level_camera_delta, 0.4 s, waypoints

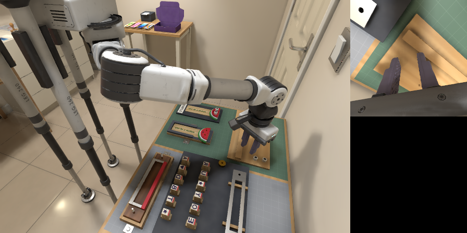R 236 507 415, 0 100 1, -52 -1 85, 28. Base. Camera 563, -2 66 75, 100 3 0

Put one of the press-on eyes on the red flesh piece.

R527503481499515500500 B500500500
